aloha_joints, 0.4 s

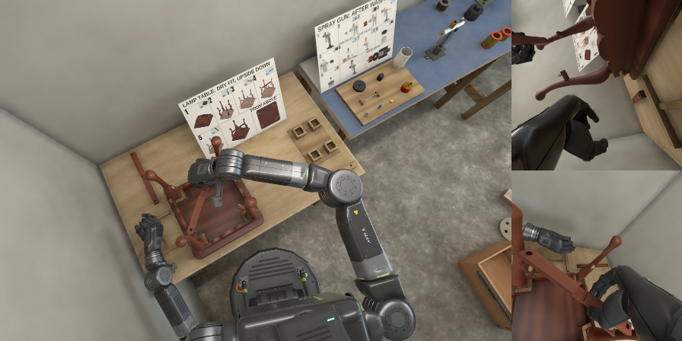R joints 96 -4 -83 69 90 -61 5, 469 205 285, -3 0 -100, 36 93 -1, 16, tips 15 29 124, 24 60 126, 7 59 126, -10 42 56, -22 42 51. L joints -18 12 31 118 54 -22 -103, 412 476 132, 69 69 -24, -73 64 -24, 20, tips 15 -22 124, 15 -72 125, 7 -43 74, -10 -41 66, -21 -39 59. Torso joints 295. Base. Camera 199 80 1181, 31 -5 -95, -17 -99 0
[-0.313, 0.206, 0.540, 2.065, 0.947, -0.376, -1.792, 0.21, 0.015, -0.022, 0.124, 0.015, -0.072, 0.125, 0.007, -0.043, 0.074, -0.010, -0.041, 0.066, -0.021, -0.039, 0.059, 1.681, -0.068, -1.446, 1.203, 1.573, -1.073, 0.087, 0.17, 0.015, 0.029, 0.124, 0.024, 0.060, 0.126, 0.007, 0.059, 0.126, -0.010, 0.042, 0.056, -0.022, 0.042, 0.051, 0.295, 0.000, 0.000, 0.000]

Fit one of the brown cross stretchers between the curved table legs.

[-0.315, 0.207, 0.537, 2.061, 0.951, -0.371, -1.796, 0.21, 0.015, -0.022, 0.124, 0.015, -0.071, 0.125, 0.007, -0.043, 0.073, -0.010, -0.041, 0.066, -0.022, -0.039, 0.058, 1.657, -0.059, -1.489, 1.229, 1.531, -1.023, 0.123, 0.01, 0.019, 0.058, 0.113, 0.021, 0.045, 0.120, 0.006, 0.045, 0.119, -0.010, 0.042, 0.056, -0.021, 0.041, 0.051, 0.296, 0.000, 0.000, 0.000]
